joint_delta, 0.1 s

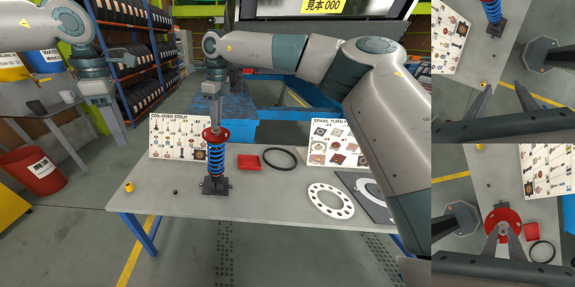R joints 115 10 -97 73 -67 94 -3, 650 0 389, 0 0 -100, 91 -42 0, 23. L joints 136 49 -112 110 -58 94 -8, 507 281 428, 0 0 -100, -90 -44 0, 62. Torso joints 682. Base. Head 0 36. Camera 144 2 663, 81 0 -59, 0 -100 0

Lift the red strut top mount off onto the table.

R482502533500476521179477 L500500500500500500500500 B500500500
